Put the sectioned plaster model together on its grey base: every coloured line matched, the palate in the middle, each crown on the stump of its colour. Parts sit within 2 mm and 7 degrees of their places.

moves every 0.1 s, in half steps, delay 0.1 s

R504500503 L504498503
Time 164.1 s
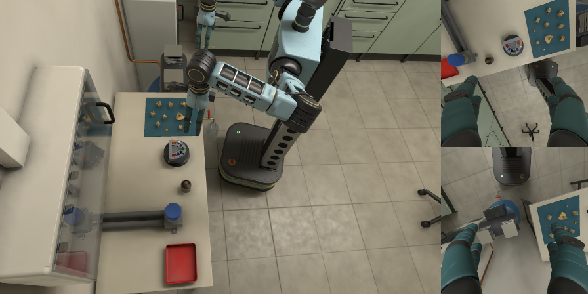C561 R509714492500600500480500402112t519434631i519566631m481566631r481434631e544675558 L504698384500600500520500598112t519566631i519434631m481434631r481566631e577662367

B501503503
B502510510
B504521520
B506531530
R500498488 B508540539
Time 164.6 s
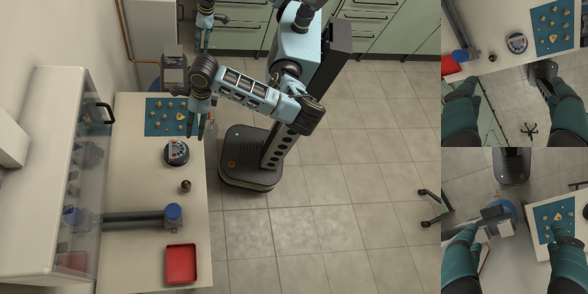C561 R507714485500600499483499401112t519434631i519566631m481566631r481434631e540675553 L506698376500600500517500599112t519566631i519434631m481434631r481566631e578662362

L500504488 B508548547
B509554552
B510558555
B510559557
B509559558
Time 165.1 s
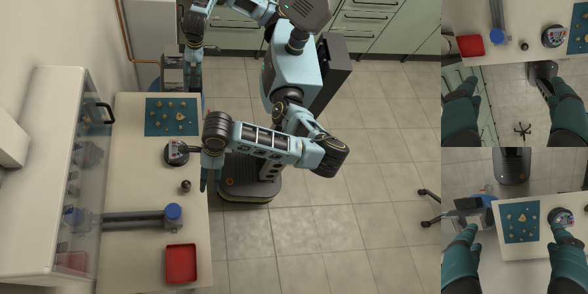C561 R498714438500600500502500400112t519434631i519566631m481566631r481434631e520675515 L517698331500600500499500600112t519566631i519434631m481434631r481566631e590662334

B509556555
B509552551
B508546545
R501500508 B507538537
B506529528
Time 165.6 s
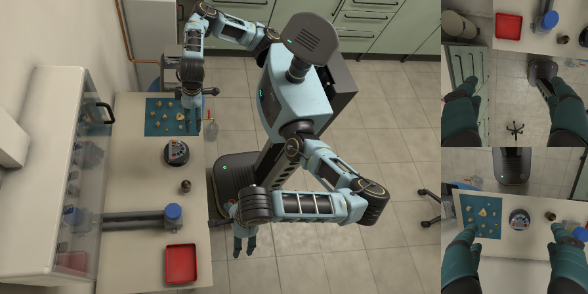C561 R499714391500600501520500402112t519434631i519566631m481566631r481434631e505675470 L537699290500600501480499598112t519566631i519434631m481434631r481566631e609662305

B504519519
hold
hold
hold
hold
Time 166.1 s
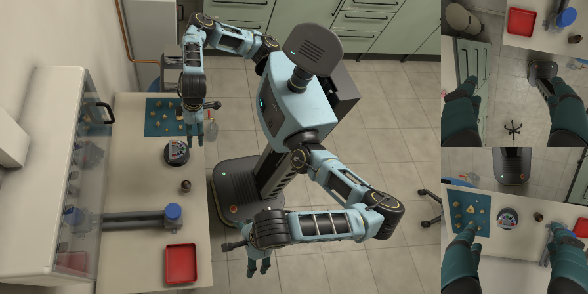C561 R500714381500600500524500403112t519434631i519566631m481566631r481434631e503675456 L543698281500600500476500597112t519566631i519434631m481434631r481566631e616662297

hold
hold
hold
hold
hold
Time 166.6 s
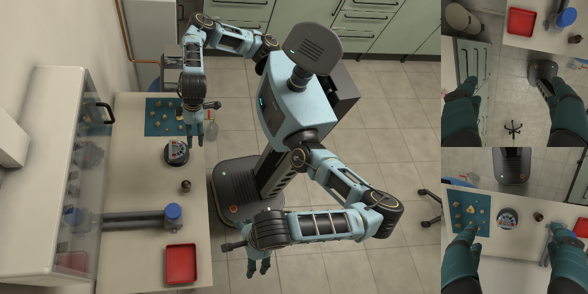C561 R500714380500600500524500403112t519434631i519566631m481566631r481434631e503675455 L543699281500600501476499597112t519566631i519434631m481434631r481566631e616662297

hold
hold
hold
hold
hold
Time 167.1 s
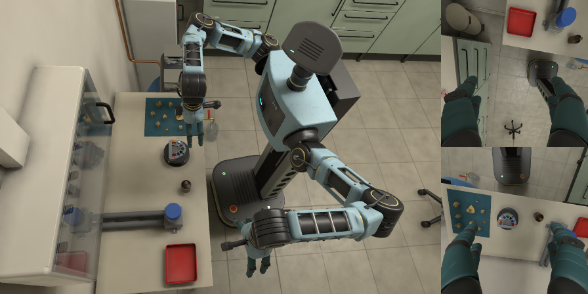C561 R500714380500600500524500403112t519434631i519566631m481566631r481434631e503675455 L543698281500600500476500597112t519566631i519434631m481434631r481566631e616662297

hold
R494502499495502503500
R484506489489504508500
R467512476481508517500
R451514462470512525500
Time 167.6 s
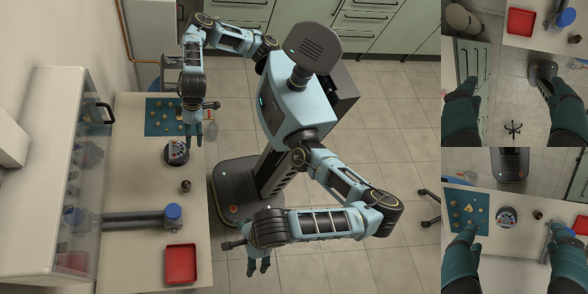C561 R498715379498600497523498403112t519434631i519566631m481566631r481434631e503676456 L543698281500600500476500597112t519566631i519434631m481434631r481566631e616662297

R433512449458516534500e489526518
R419506436445516542500
R409494426433512548500
R406474418422508554500
R413452413413498559500e485550542
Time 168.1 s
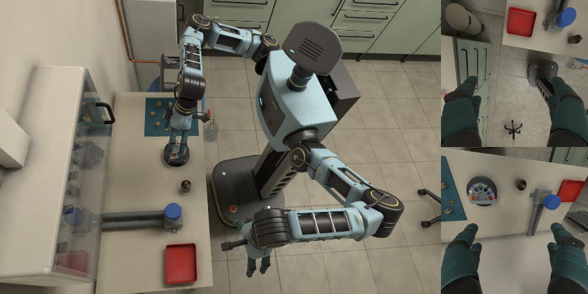C561 R483716367473591469518473405112t519434631i519566631m481566631r481434631e501680459 L543698281500600500476500597112t519566631i519434631m481434631r481566631e616662297

R433426414407488564500e486554546
R464402419402472567500e488560551
R507382432401456573500e492556560
R555362450408434582500e496548560
R603352476425416603500e502532563
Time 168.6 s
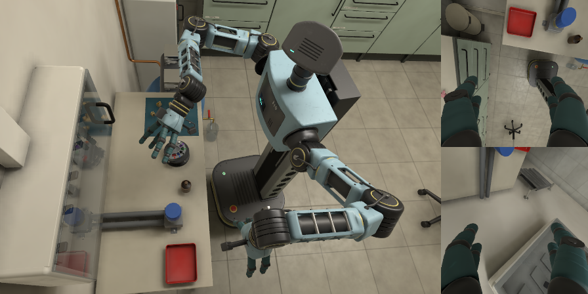C561 R473699349452538421548437440112t519434631i519566631m481566631r481434631e498689468 L543698281500600500476500597112t519566631i519434631m481434631r481566631e616662297

R645362503447402629500e508508566
R677400533471394655500
R691464559495392669500e519472572
R681540586518396675500e522470566
R646612611539402674500e526468567
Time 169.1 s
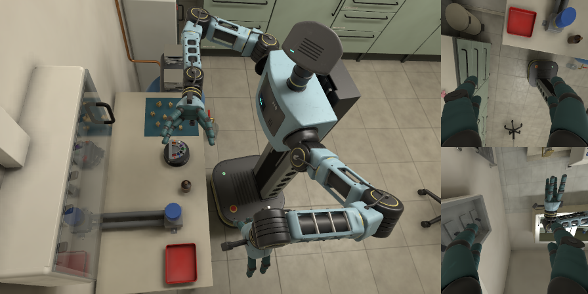C561 R502677351506492401600503506112t519434631i519566631m481566631r481434631e500690481 L543698281500600501476500597112t519566631i519434631m481434631r481566631e616662297

R592666634558410667500e527472561
R529696657574422658500e529474559
R470696675586434644500e530474553
R421676688592450630500e530476550
R387640695597464617500e527480543
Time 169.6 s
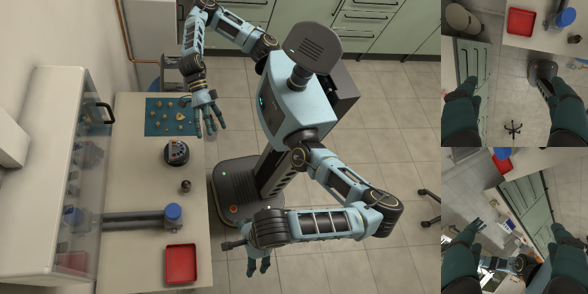C561 R516710378534557425534567566112t519434631i519566631m481566631r481434631e506685494 L543698281500600501476500597112t519566631i519434631m481434631r481566631e616662297

R371600694595476602500e526480539
R371562686589488589500e525480532
R381532669579496574500e522486528
R399508648567502560500e519490523
R422494621555504547500e514492516
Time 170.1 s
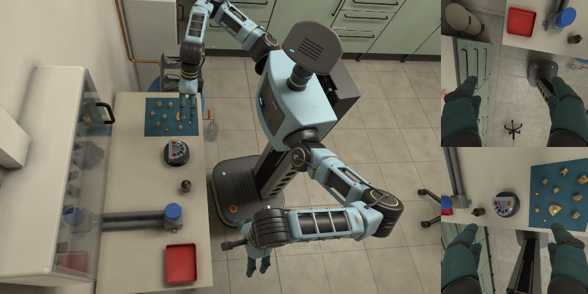C561 R492728414492596474492525596112t519434631i519566631m481566631r481434631e511682502 L543698281500600500476500597112t519566631i519434631m481434631r481566631e616662297

R445490590541504535500
R466490557527504523500
hold
R493496515
R499498506
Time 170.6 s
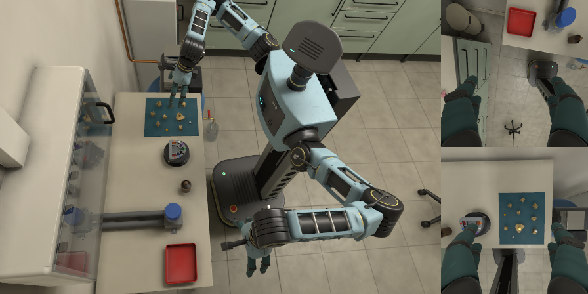C561 R482727429473596496491501600112t519434631i519566631m481566631r481434631e514681505 L543698281500600500476500597112t519566631i519434631m481434631r481566631e616662297

hold
R502500502502500500500
hold
R502498502t500508500i500492500m500492500r500508500
R502496502t500512500i500488500m500488500r500512500
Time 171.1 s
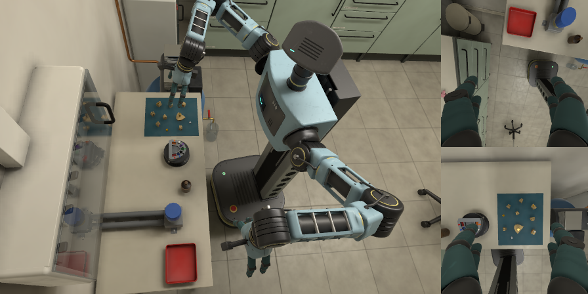C561 R482727429473596498492500600112t519434631i519566631m481566631r481434631e513680505 L543698281500600500476500597112t519566631i519434631m481434631r481566631e616662297

R503494505500502502500t500511500i500489500m500488500r500511500
R503494509500504502500t500511500i500489500m500489500r500511500
R504494513499508504500t500511500i500489500m500489500r500511500
R505500519499512504500t500511500i500489500m500489500r500511500
R506506525499516506500t500511500i500489500m500489500r500511500
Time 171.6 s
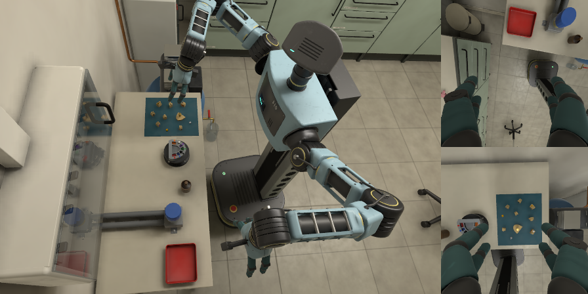C561 R482726430471596499494500600080t519453631i519549632m481549632r481451632e514680505 L543698281500600500476500597112t519566631i519434631m481434631r481566631e616662297

R507514534499520506500t500511500i500489500m500489500r500511500
R508524540501526508500t500511500i500489500m500489500r500511500
R509534546500530510500t500512500i500489500m500489500r500511500
R510542548502532511500t500512500i500489500m500489500r500511500
R510550548502532511500t500511500i500488500m500488500r500512500
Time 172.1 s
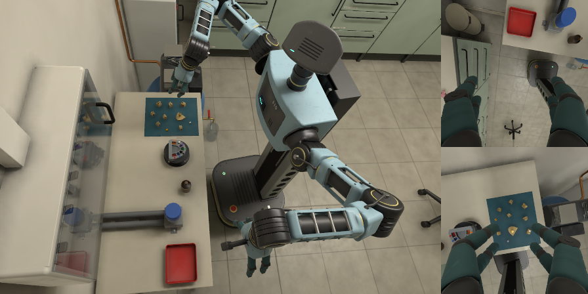C561 R483730437467594503510500600047t519470632i519533632m481533632r481467632e516682509 L543698281500600500476500597112t519566631i519434631m481434631r481566631e616662297

R510558548502532511500t500506499i500489499m500489499r500511499
R511562544502530511500t500504499i500494499m500494499r500506499
R509566542502528511500t500503499i500497499m500497499r500504499
R510568538503524509500t500507498i500491497m500492497r500509497
R509568534503522509500t500500501i500499500m500499500r500501500
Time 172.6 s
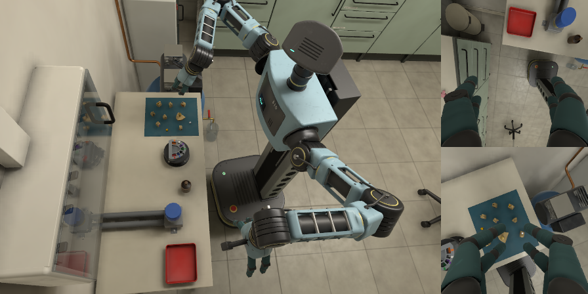C561 R484742446462592512530500595026t519480631i519522631m481522631r481478631e519687514 L543698281500600500476500597112t519566631i519434631m481434631r481566631e616662297

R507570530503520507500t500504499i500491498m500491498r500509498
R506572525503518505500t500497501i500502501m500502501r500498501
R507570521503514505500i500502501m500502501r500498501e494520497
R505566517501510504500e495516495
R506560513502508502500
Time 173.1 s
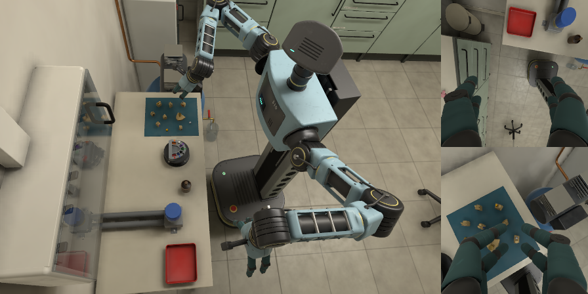C561 R485756451460590519542499591023t519480631i519519630m481519630r481481630e519693515 L543698281500600500476500597112t519566631i519434631m481434631r481566631e616662297

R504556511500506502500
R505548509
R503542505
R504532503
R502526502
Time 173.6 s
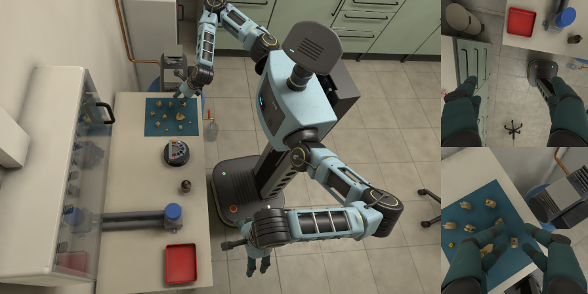C561 R486766452460589520545500590024t519480631i519520631m481520631r481480631e518696514 L543698281500600500476500597112t519566631i519434631m481434631r481566631e616662297

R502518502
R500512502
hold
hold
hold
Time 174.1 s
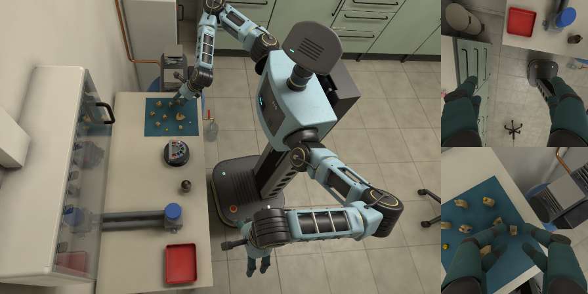C561 R486769453460589520544500590024t519480631i519520631m481520631r481480631e518697514 L543698281500600500476500597112t519566631i519434631m481434631r481566631e616662297

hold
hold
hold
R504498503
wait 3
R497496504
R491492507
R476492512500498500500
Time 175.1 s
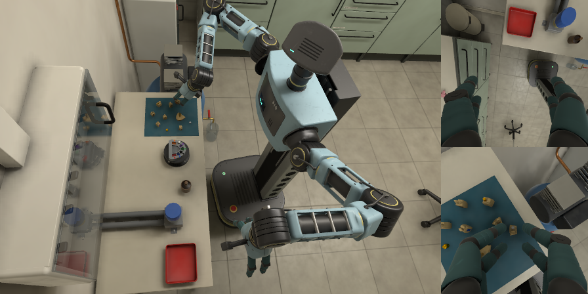C561 R486769453460589520544500590024t519480631i519520631m481520631r481480631e518697514 L543698281500600500476500597112t519566631i519434631m481434631r481566631e616662297

R465496517500496500500
R463502516
R471506514500496502500
R484506510
hold
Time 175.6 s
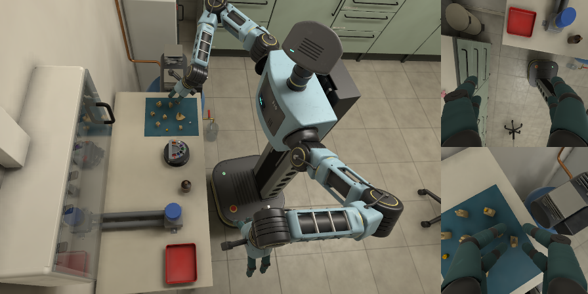C561 R479769455459589520543500590024t519480631i519520631m481520631r481480631e519697516 L543698281500600500476500597112t519566631i519434631m481434631r481566631e616662297

hold
hold
R500510500
R500520500
R500528500
R502532500
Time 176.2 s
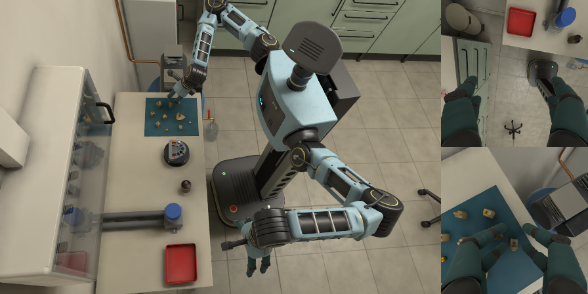C561 R479770456459589519542500591024t519480631i519520631m481520631r481480631e519698516 L543698281500600500476500597112t519566631i519434631m481434631r481566631e616662297

R502526500
R502520502500500500500t500504500i500496500m500496500r500504500
R502512502
Rt500505500i500496500m500496500r500504500
Rt500505500i500496500m500496500r500504500
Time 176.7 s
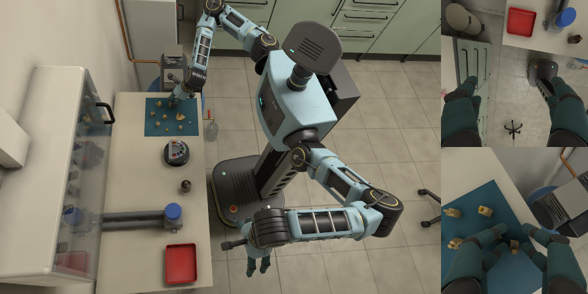C561 R479775455459589519542500591019t519482631i519518631m481518631r481482631e518699515 L543698281500600500476500597112t519566631i519434631m481434631r481566631e616662297

Rt500504500i500496500m500496500r500504500
Rt500505500i500496500m500496500r500504500
Rt500505500i500496500m500501500r500499500
Rt500505500i500496500m500501500r500499500
Rt500505500i500496500
